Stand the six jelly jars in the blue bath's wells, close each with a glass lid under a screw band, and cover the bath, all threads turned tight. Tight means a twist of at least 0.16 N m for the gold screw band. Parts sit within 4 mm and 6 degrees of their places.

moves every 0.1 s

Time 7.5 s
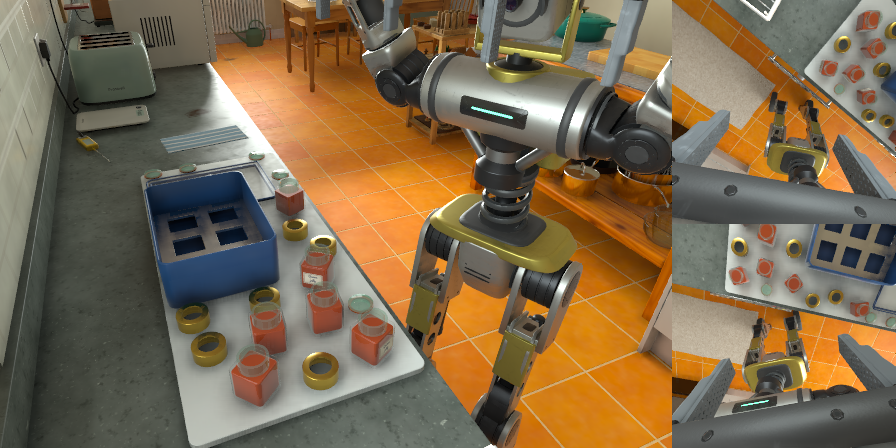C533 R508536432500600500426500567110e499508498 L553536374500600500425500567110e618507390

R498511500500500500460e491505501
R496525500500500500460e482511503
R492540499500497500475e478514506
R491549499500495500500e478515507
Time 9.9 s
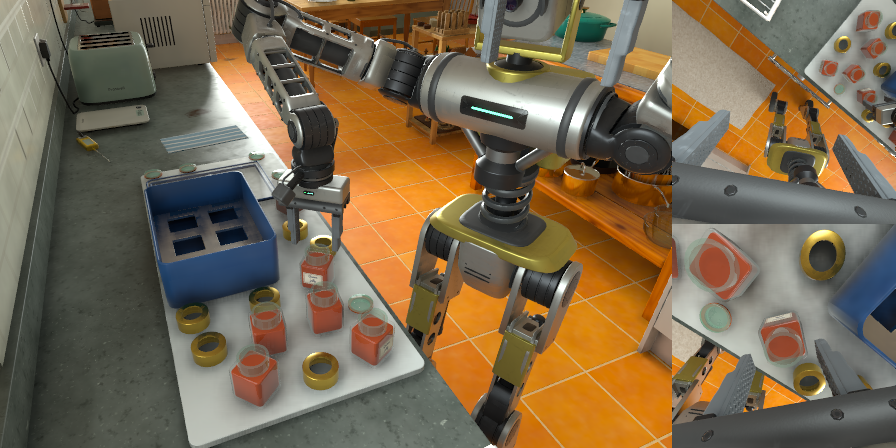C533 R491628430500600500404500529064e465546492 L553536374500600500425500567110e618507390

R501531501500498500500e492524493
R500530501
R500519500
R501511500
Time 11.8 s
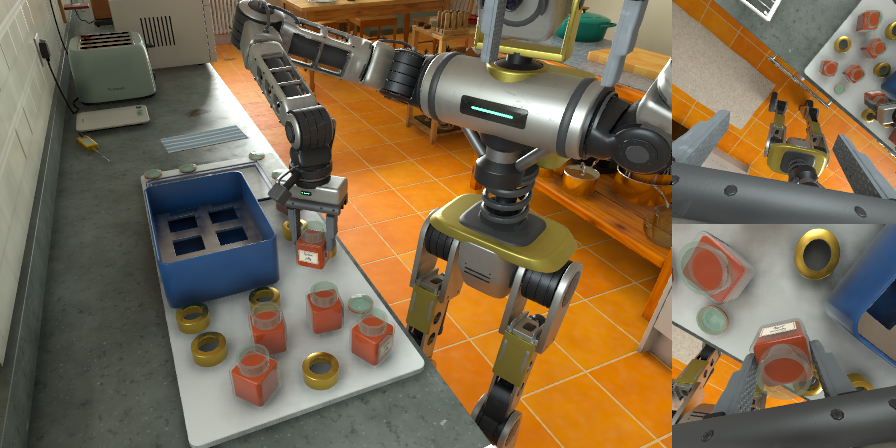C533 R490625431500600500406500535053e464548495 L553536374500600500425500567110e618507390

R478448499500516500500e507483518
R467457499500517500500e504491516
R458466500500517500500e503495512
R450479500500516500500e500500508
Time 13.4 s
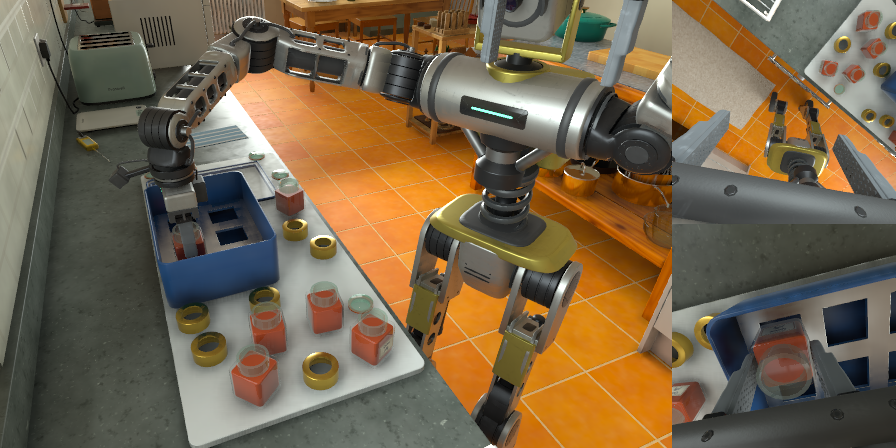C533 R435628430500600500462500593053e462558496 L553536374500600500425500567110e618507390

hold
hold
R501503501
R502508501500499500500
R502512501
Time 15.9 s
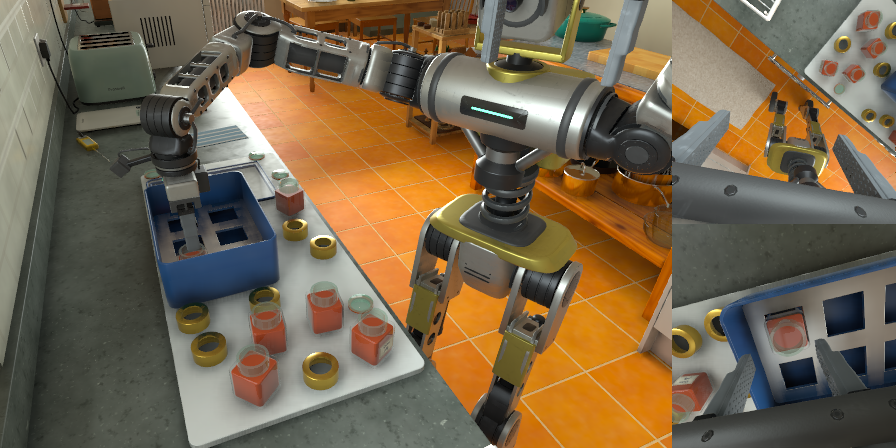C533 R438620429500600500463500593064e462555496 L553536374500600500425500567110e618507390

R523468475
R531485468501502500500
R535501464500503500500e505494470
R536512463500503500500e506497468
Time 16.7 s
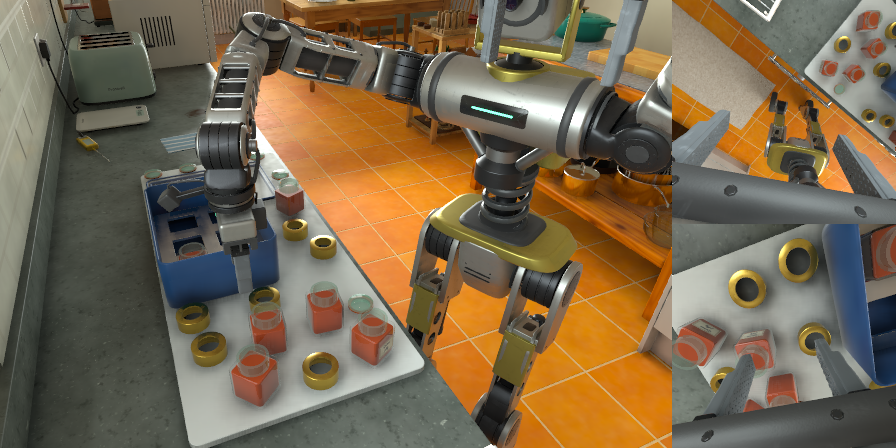C533 R466623400500600501470499595064e468552472 L553536374500600500425500567110e618507390

R528516471499502500500
R521512478
R513508486500501500500
hold
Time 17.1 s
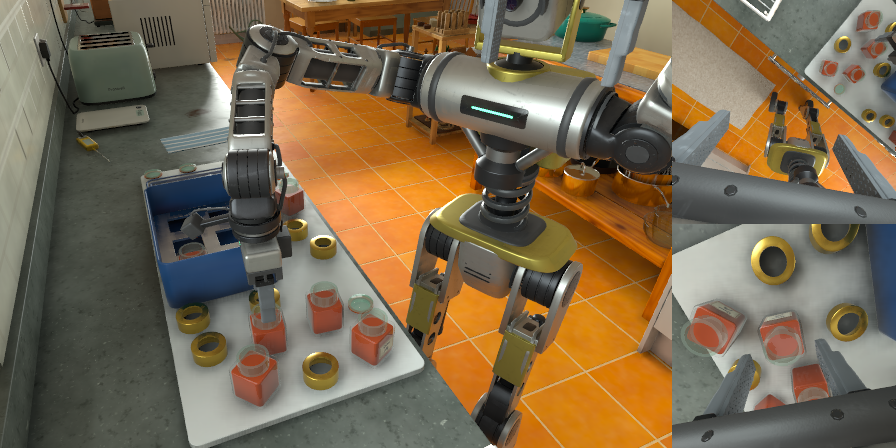C533 R474628392500600501472499596064e472555462 L553536374500600500425500567110e618507390

R501500499
hold
hold
hold
R500517500500501500500
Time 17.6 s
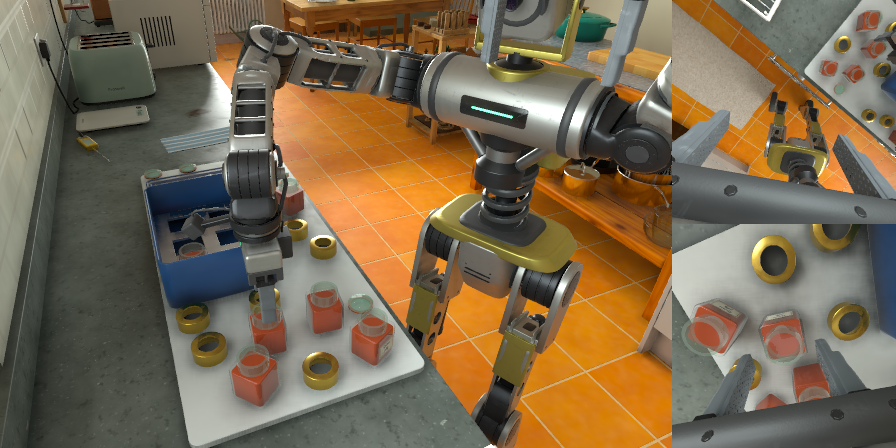C533 R474628392500600500472500596064e472555462 L553536374500600500425500567110e618507390

R500533500
R500533500500501500500
R499520500
R500510500e501502498
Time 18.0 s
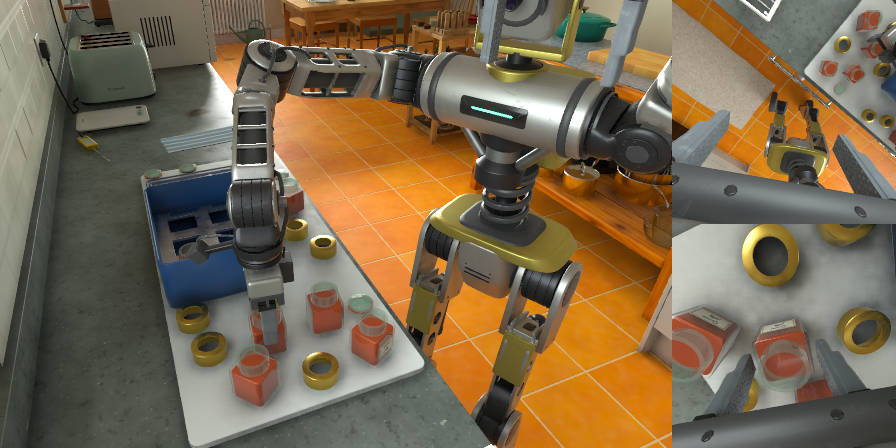C533 R474638392500600500474500596064e471561460 L553536374500600500425500567110e618507390

R500506500
hold
hold
hold
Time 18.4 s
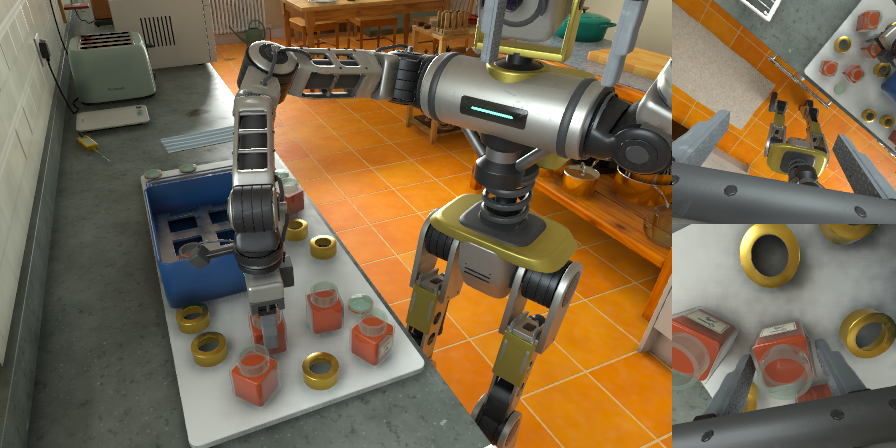C533 R473641392500600500474500596064e472561459 L553536374500600500425500567110e618507390

R501500500500500500460
R501500500500500500460
R500500500500500500460
R500500500500500500490
R500498500500500500490
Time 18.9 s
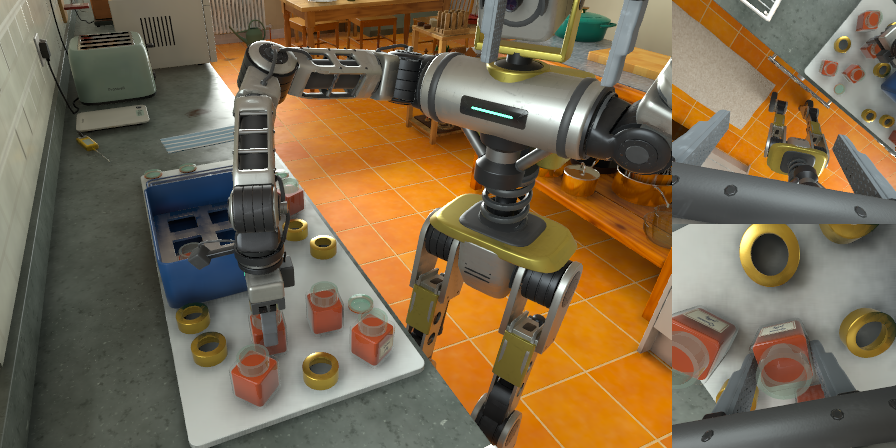C533 R474641392500600500474500596053e472561459 L553536374500600500425500567110e618507390

R500489501500500500490
R498477502
R495462506500499500500
R491453512
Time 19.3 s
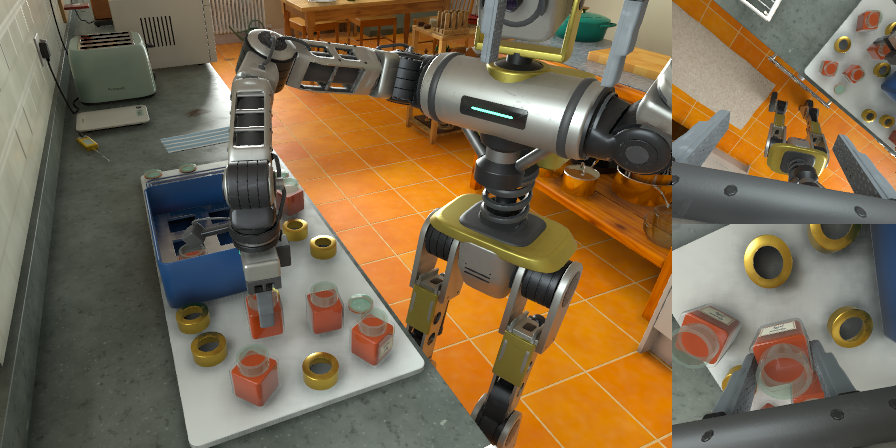C533 R473632393500600500473500596053e471556462 L553536374500600500425500567110e618507390

R485453519500498500500
R479459527500498500500
R474468533500498500500e492485535
R471476537500498500500e492489537
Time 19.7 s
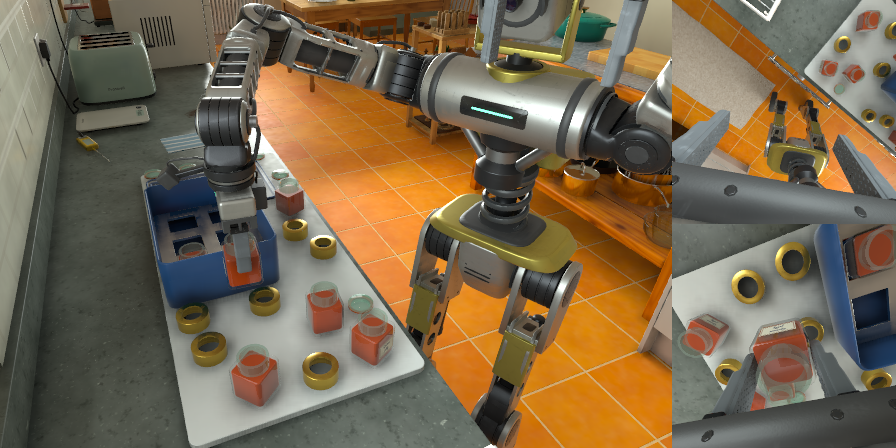C533 R463614405500600500470500595053e468549475 L553536374500600500425500567110e618507390

R469484540500498499500e491496539
R468490542500498500500e492500539
R467495542501498500500e494503537
R468498542501498500500e495506535
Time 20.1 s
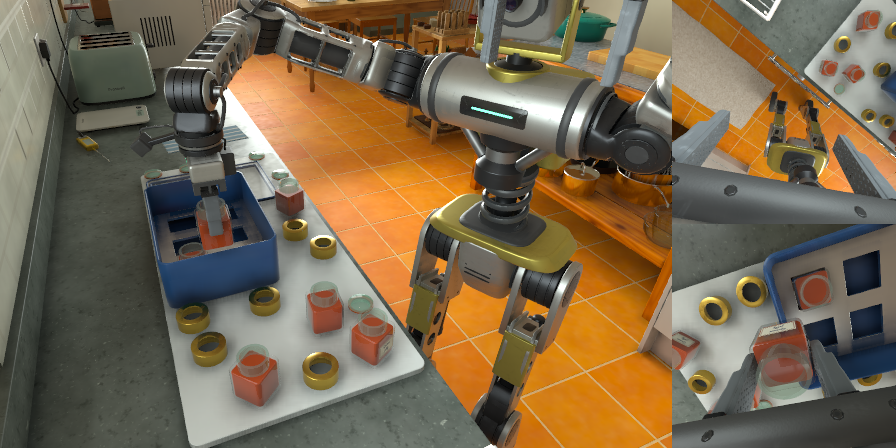C533 R451610421500600500467500595053e465548491 L553536374500600500425500567110e618507390

R468502542500498500500e496508534
R468505542500498500500
R468510541500498500500
R470516539
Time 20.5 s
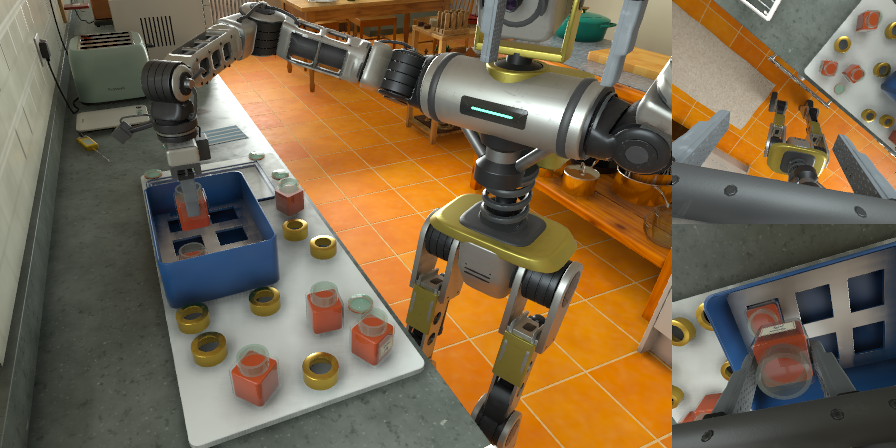C533 R435613441501600499464501593053e463553506 L553536374500600500425500567110e618507390

R474525533501498500500
R480530526
R488529515500498501500
R494523507
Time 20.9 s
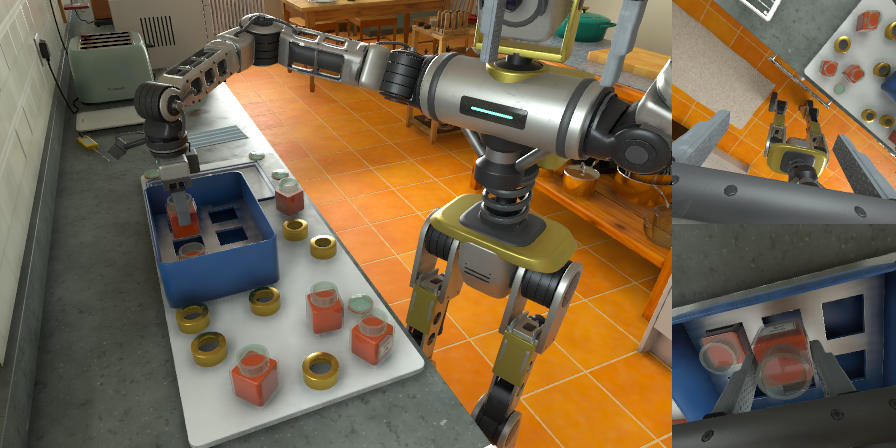C533 R428625450500600500462500592053e463559512 L553536374500600500425500567110e618507390

R499513502
R500504500
hold
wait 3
R501503500
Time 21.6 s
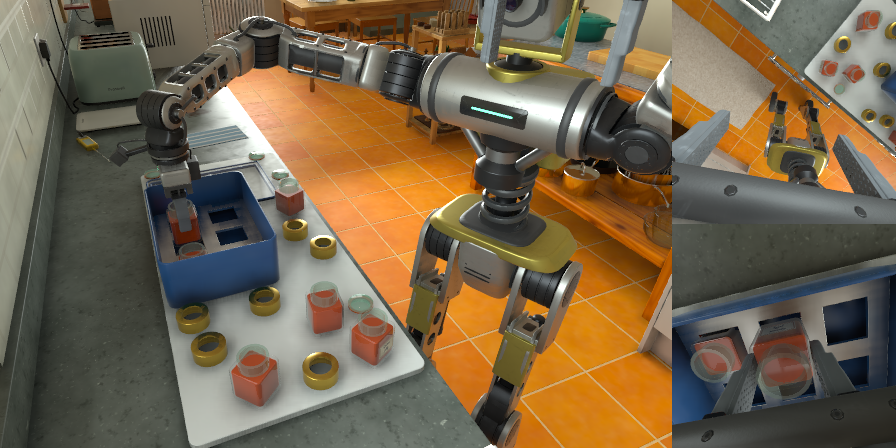C533 R428628450500600500462500592053e463560512 L553536374500600500425500567110e618507390

R501508500
R501511500
R500513500
R500514500
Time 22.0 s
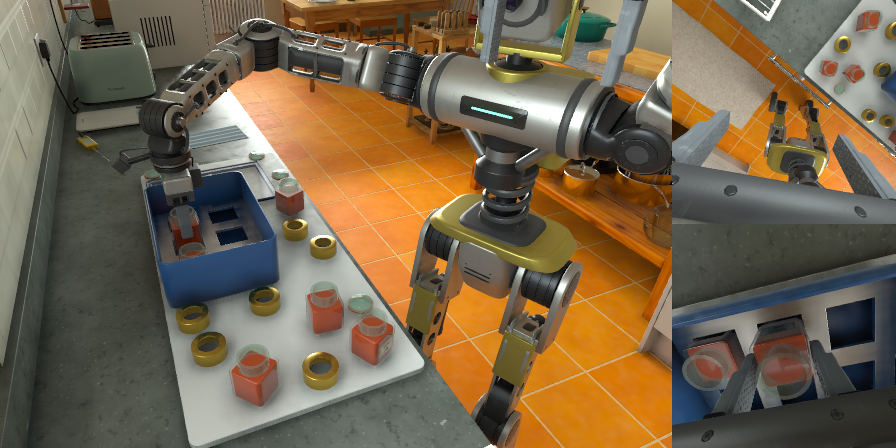C533 R428632450500600500462500592053e462562512 L553536374500600500425500567110e618507390

R500514500
R500513500
R500511500
R500508500
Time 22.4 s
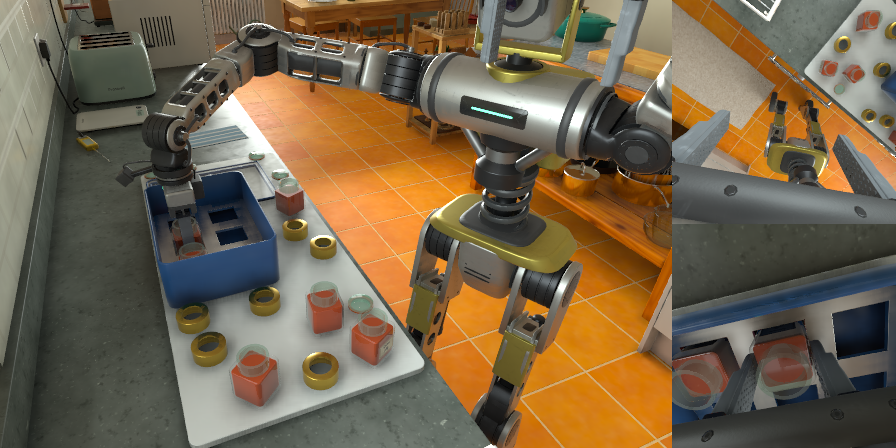C533 R428638450500600500462500592053e462564511 L553536374500600500425500567110e618507390

R500504500
hold
hold
hold
R500501500500500499511
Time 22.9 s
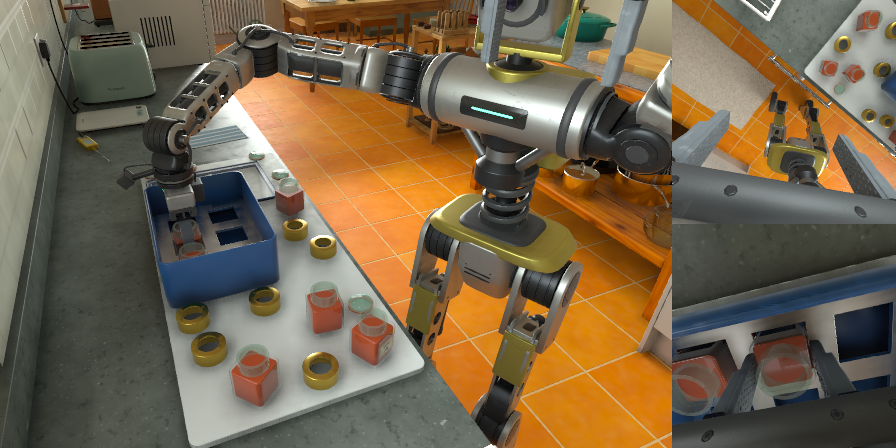C533 R428639450500600500462500592053e462564511 L553536374500600500425500567110e618507390

hold
hold
hold
R501496501
R501487501
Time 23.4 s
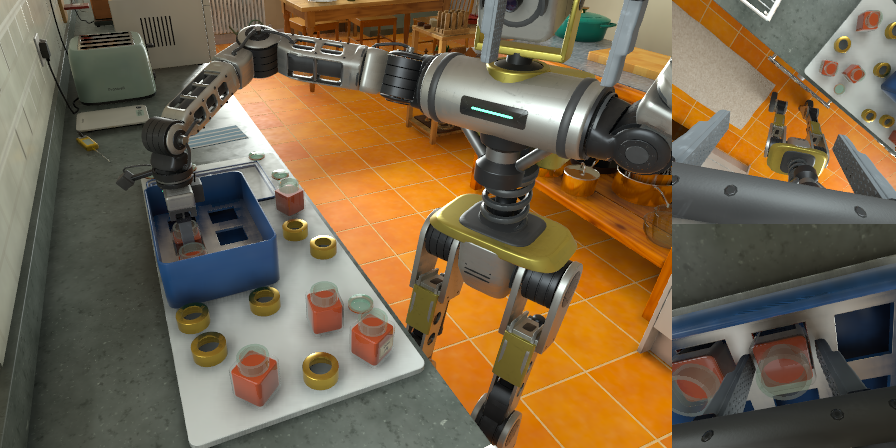C533 R428639450501600500462500592064e462564511 L553536374500600500425500567110e618507390

R503476503500503500500
R507466507500509500500
R513464513500514500500
R519467518500517500500
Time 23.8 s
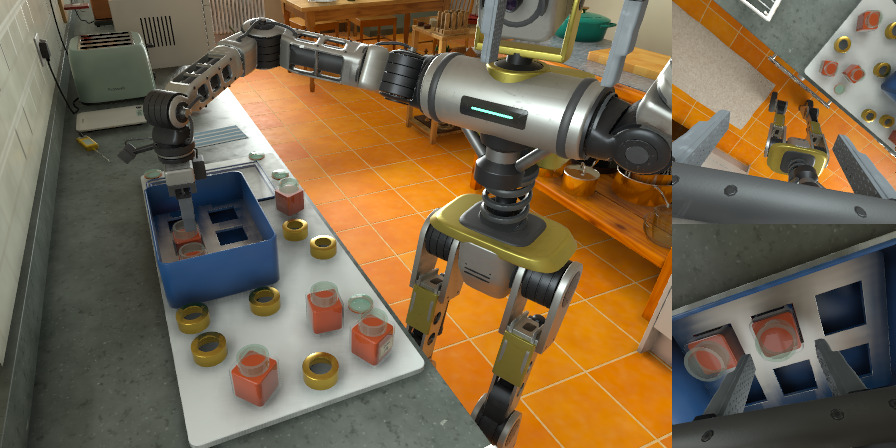C533 R430628452500600500470500595064e463561517 L553536374500600500425500567110e618507390

R524475523500519500500
R527482526500519500500
R528488529501519500500
R530493530501519499500
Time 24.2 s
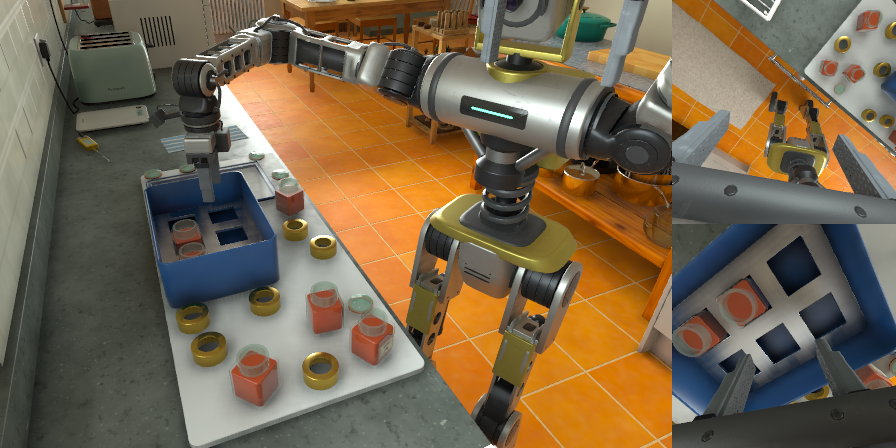C533 R442618464500600500500500600064e469564531 L553536374500600500425500567110e618507390

R531497530500519499500
R531500530500518500500
R531502530500518500500
R531504530501519499500
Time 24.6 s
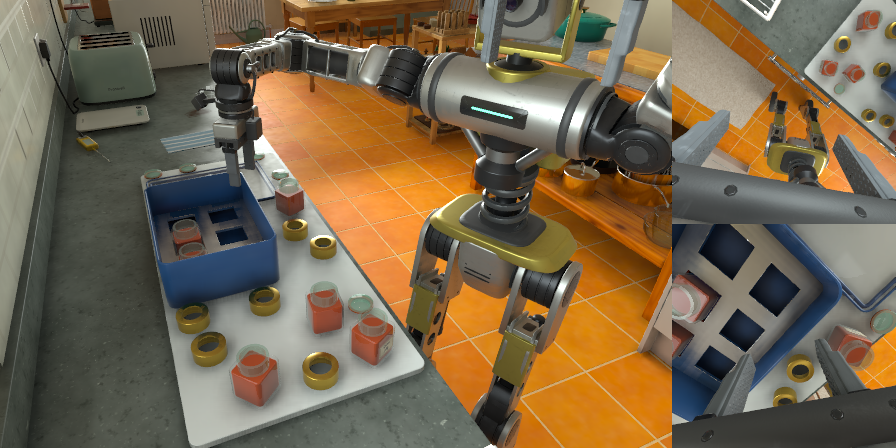C533 R455617477499600499527501596064e477575545 L553536374500600500425500567110e618507390

R530506530501519499500
R530508530500519499500
R529511529500519499500
R527514527500519499500e534514522
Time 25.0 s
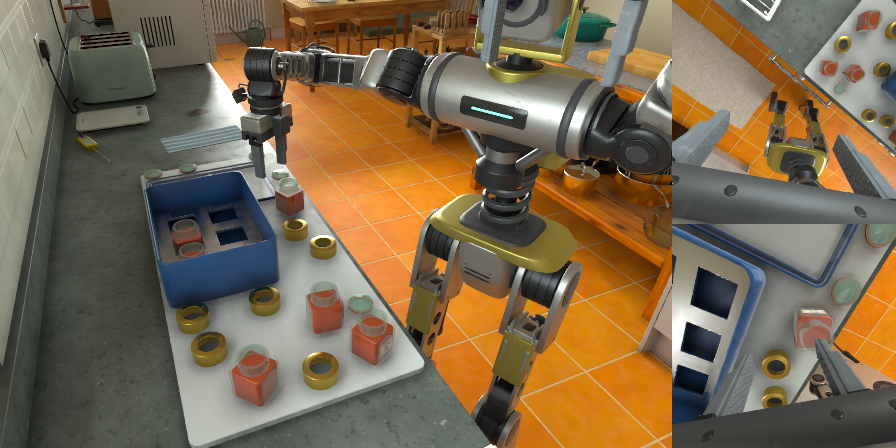C533 R468621489500600499553501585064e489586556 L553536374500600500425500567110e618507390

R521516520501517500500e530502521
R513517513501514500500e521496514
R506513506500509500500e512496507
R501507502
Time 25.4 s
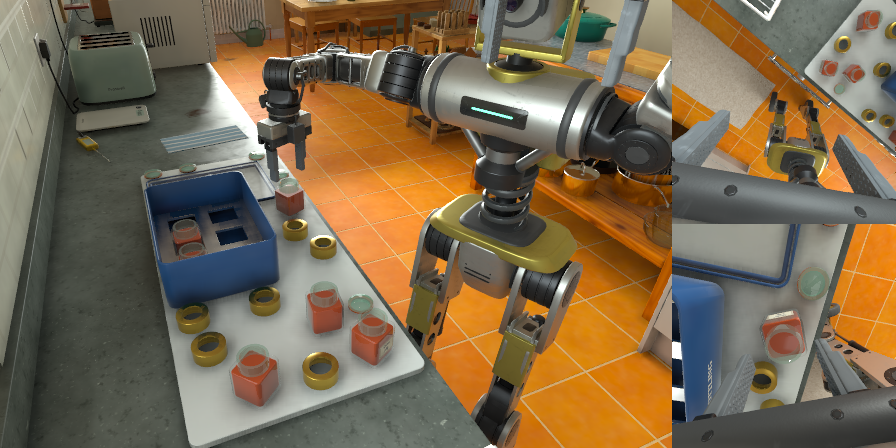C533 R474627496500600500569500572064e499586562 L553536374500600500425500567110e618507390

R500502500
hold
hold
R500517499
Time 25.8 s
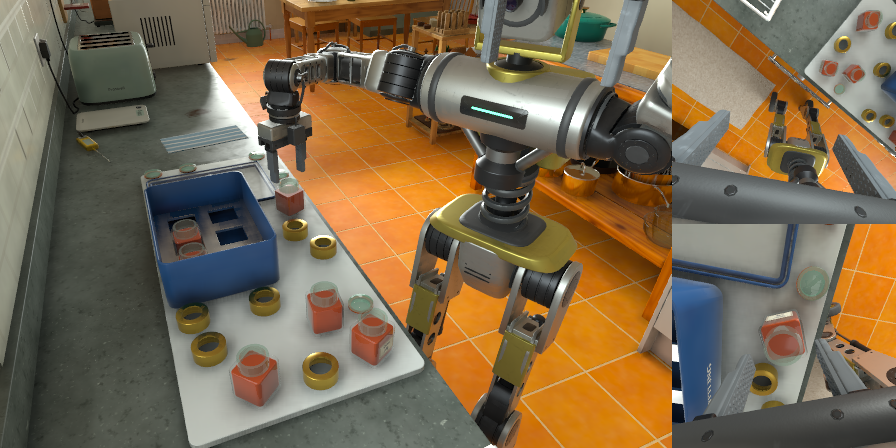C533 R474628496499600499570501572064e499586562 L553536374500600500425500567110e618507390

R500533499501500499500
R500531500
R500519500
R500510500
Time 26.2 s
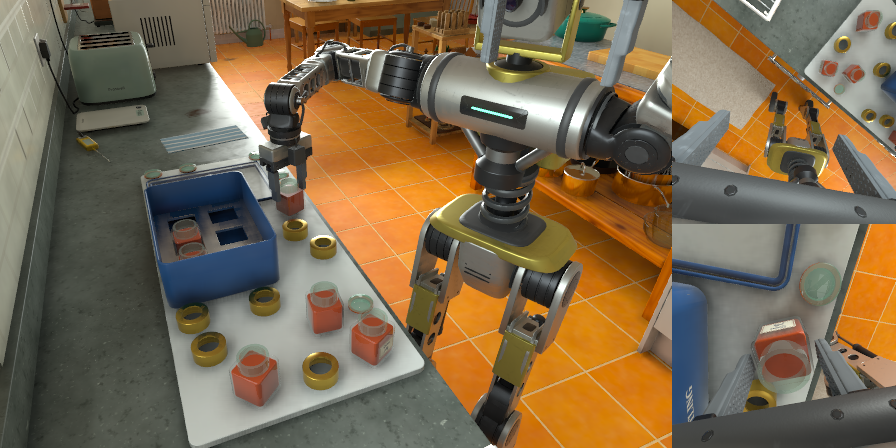C533 R474639496501600500570499572064e499584563 L553536374500600500425500567110e618507390

R500506500
hold
hold
hold
R500500500500500500460
